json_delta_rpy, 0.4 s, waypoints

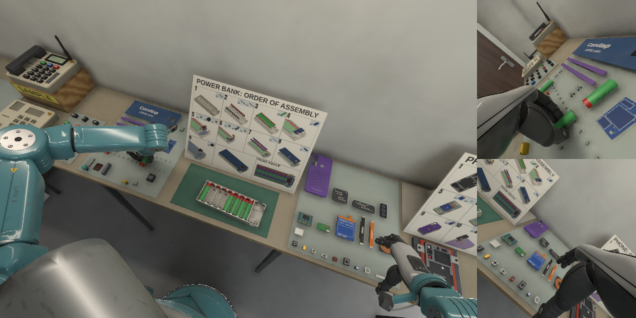R 400 -430 1007, 0 0 -100, 100 0 0, 96, tips 15 -12 123, 21 106 124, 4 106 125. L 519 336 880, 0 1 -100, -1 -100 -1, 22, tips 15 -28 125, 21 -65 126, 4 -65 126. Base. Camera 202 -95 1620, 50 13 -86, 33 -94 5

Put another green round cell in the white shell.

{"right": {"position": {"x": 0.0, "y": 0.0, "z": -0.1}, "thumb": {"thumb_x": 0.0, "thumb_y": 0.1, "thumb_z": 0.0}}, "left": {"position": {"x": 0.1, "y": 0.1, "z": 0.2}, "grip": 0.00, "thumb": {"thumb_x": 0.0, "thumb_y": -4.6, "thumb_z": -0.7}, "index": {"index_x": 0.0, "index_y": 10.2, "index_z": -0.8}, "middle": {"middle_x": 0.0, "middle_y": 8.6, "middle_z": -0.9}}, "base": {"forward": 0.0, "left": 0.2, "turn_left": 0.0}}
